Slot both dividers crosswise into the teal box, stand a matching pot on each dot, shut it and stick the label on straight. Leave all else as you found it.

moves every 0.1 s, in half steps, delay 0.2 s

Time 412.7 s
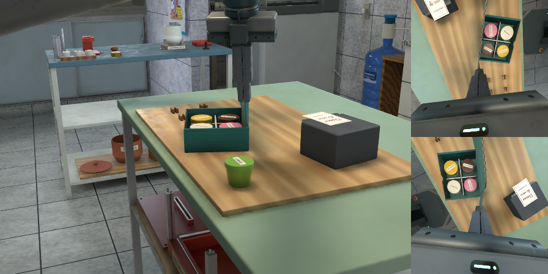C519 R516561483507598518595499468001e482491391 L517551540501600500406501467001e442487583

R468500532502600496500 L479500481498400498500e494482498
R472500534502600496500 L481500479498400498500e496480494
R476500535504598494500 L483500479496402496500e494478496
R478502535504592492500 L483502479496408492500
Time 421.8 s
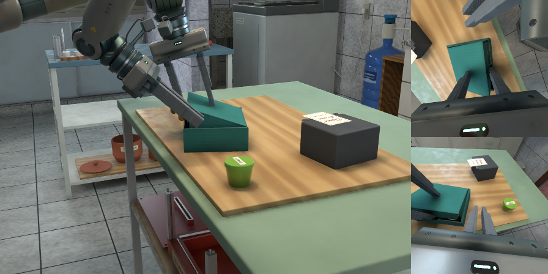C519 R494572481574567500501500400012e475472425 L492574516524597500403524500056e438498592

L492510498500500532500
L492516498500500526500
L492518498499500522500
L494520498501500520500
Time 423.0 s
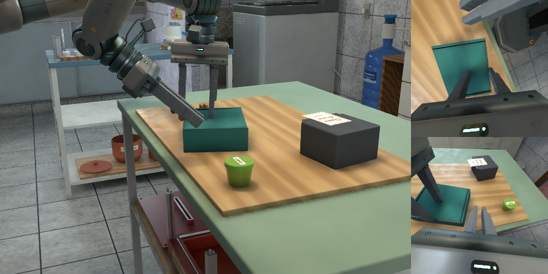C519 R493572481574567500501500400012e475472425 L491579516493600500400493500056e445502584

R503494510499480510500 L498480498
R507490520497460522500 L504460498500502500500
R510486527494440532500e495470380 L516444497500508492500
R510482531490428539500 L538446498499518478500
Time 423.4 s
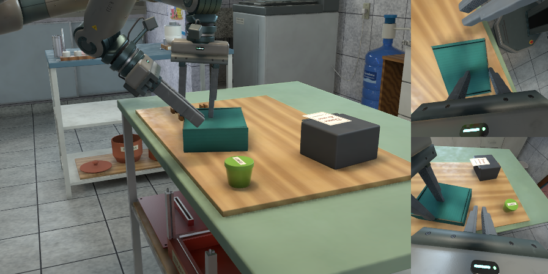C519 R494572482573568503504500400012e475472423 L491578516492600500400492500056e445501584

R508480532486422541500e478458393 L562460496498528464470
R506480532484424537500e466444438 L578478497495536454500
R506480530484432531500e466446472 L584492497491540450500
R506480528483438525500e481472487 L584500497489540451500
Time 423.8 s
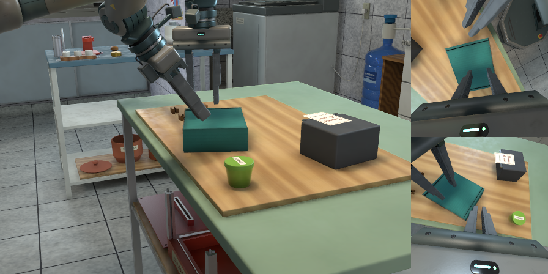C519 R495570487550584523544498410012e474466405 L497570516505600499401505510029e444498584

R505480524481440523503e513524479 L586502495485542449500
R507482522479438521500e540572472 L592502491481544447500
R507482516475436523500e557606477 L593502488477546445500
R507482514471432522500e558614501 L599502484471548444500
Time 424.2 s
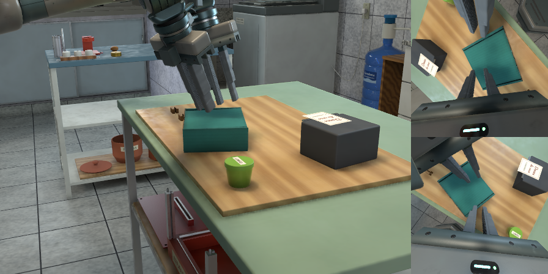C519 R497567491528592528572499431015e470460400 L512570516530595489411532531026e440501589

R507480514465426520500e544590539 L605500484462554440500
R507478514465426516500 L603500484459554442500
R507480514469436512500 L591498489459548448500
R507482512474448508500 L582494489461540456500
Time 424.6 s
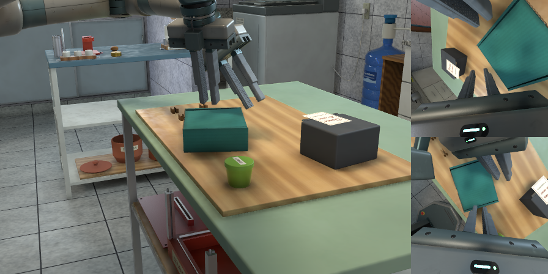C519 R499564494508598518593499462015e478476399 L528571512550578463436563545026e435512598

R506486506480458503500 L573492488464536462500e499640478
R506488502484466501500 L573494484462536466500e513666445
R506492502488474501500 L571498482462536468500e525674414
R504494502492484500500 L563502480462532472500e534650396
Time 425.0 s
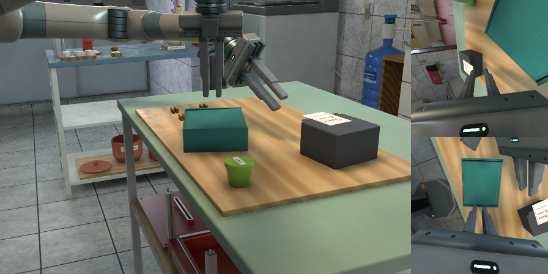C519 R501561496500600505600500491015e480479410 L542570511553555436464584541026e433530600

L551504475469526478500e540608393
R498496498498496500500 L533504476477518485500e533562416
L519502477
hold
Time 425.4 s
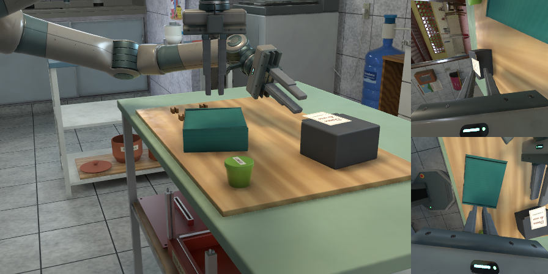C519 R502561496499600500600501500015e480480415 L552571508547533418483594529026e437554586

R498498498
hold
hold
hold
hold
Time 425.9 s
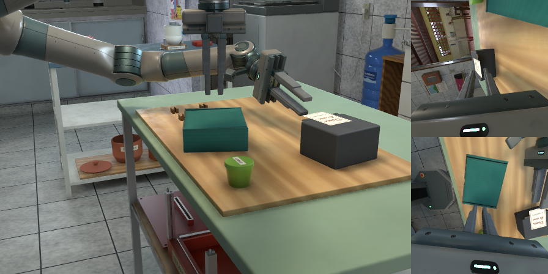C519 R501560496499600500600501501015e480480415 L554571506545529416486596526026e440558580

hold
R498498496
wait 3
R498500498
L498498498
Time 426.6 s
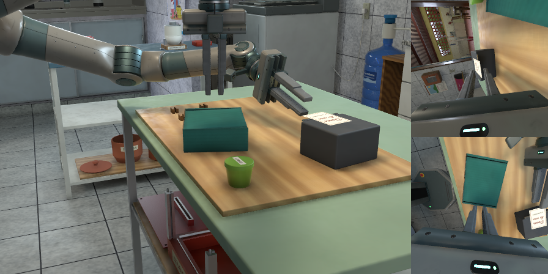C519 R502561496499600500600501501015e480480415 L554571506545529416486596526026e440558580

Re502502504 Le503498490
Re504498506 L498500498e503494488
R498500498e506492506 Le503488486
R498500498e508488506 Le501482484
Re510486505 Le501478480
Re510484505 Le501476478
